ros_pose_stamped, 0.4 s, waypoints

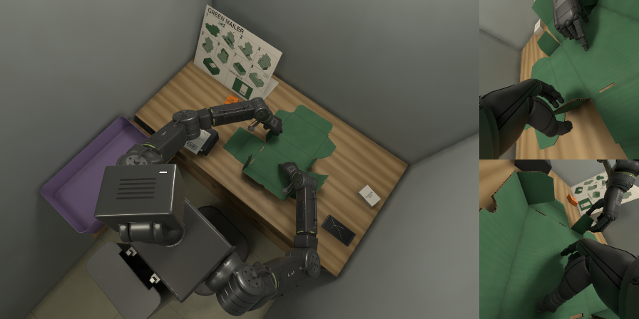R 512 -65 31, 0 1 -100, 39 92 1, 62, tips 13 -12 102, 13 88 104, 5 37 62, -9 34 56, -18 33 50. L 613 116 72, 11 20 -97, -36 92 15, 34, tips 13 -16 104, 20 -63 105, 5 -62 105, -8 -34 56, -18 -33 50. Base. Camera 131 -141 1223, 23 22 -95, 70 -72 1
right_pose: {position: {x: 0.5119, y: -0.0650, z: 0.0306}, orientation: {x: 0.198, y: 0.980, z: 0.004, w: 0.001}}
right_gripper: {position: 0.0620}
right_thumb: {thumb_x: 0.0125, thumb_y: -0.0123, thumb_z: 0.1019}
right_index: {index_x: 0.0130, index_y: 0.0878, index_z: 0.1041}
right_middle: {middle_x: 0.0051, middle_y: 0.0368, middle_z: 0.0624}
right_ring: {ring_x: -0.0085, ring_y: 0.0338, ring_z: 0.0556}
right_little: {little_x: -0.0182, little_y: 0.0330, little_z: 0.0503}
left_pose: {position: {x: 0.6132, y: 0.1159, z: 0.0721}, orientation: {x: -0.179, y: 0.977, z: 0.091, w: 0.071}}
left_gripper: {position: 0.0338}
left_thumb: {thumb_x: 0.0129, thumb_y: -0.0160, thumb_z: 0.1042}
left_index: {index_x: 0.0199, index_y: -0.0626, index_z: 0.1050}
left_middle: {middle_x: 0.0048, middle_y: -0.0622, middle_z: 0.1050}
left_ring: {ring_x: -0.0083, ring_y: -0.0338, ring_z: 0.0556}
left_little: {little_x: -0.0178, little_y: -0.0328, little_z: 0.0501}
base: {forward: 0.0000, left: 0.0000, turn_left: 0.000}

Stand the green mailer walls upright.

right_pose: {position: {x: 0.5106, y: -0.0671, z: 0.0169}, orientation: {x: 0.198, y: 0.980, z: 0.000, w: -0.001}}
right_gripper: {position: 0.0464}
right_thumb: {thumb_x: 0.0114, thumb_y: -0.0035, thumb_z: 0.1037}
right_index: {index_x: 0.0137, index_y: 0.0749, index_z: 0.1066}
right_ring: {ring_x: -0.0086, ring_y: 0.0339, ring_z: 0.0563}
right_little: {little_x: -0.0178, little_y: 0.0333, little_z: 0.0504}
left_pose: {position: {x: 0.6148, y: 0.1157, z: 0.0709}, orientation: {x: -0.184, y: 0.976, z: 0.088, w: 0.071}}
left_gripper: {position: 0.0201}
left_thumb: {thumb_x: 0.0130, thumb_y: -0.0232, thumb_z: 0.1042}
left_index: {index_x: 0.0199, index_y: -0.0554, index_z: 0.1050}
left_middle: {middle_x: 0.0058, middle_y: -0.0549, middle_z: 0.1050}
left_ring: {ring_x: -0.0083, ring_y: -0.0338, ring_z: 0.0559}
left_little: {little_x: -0.0181, little_y: -0.0324, little_z: 0.0497}
base: {forward: 0.0006, left: 0.0002, turn_left: 0.000}
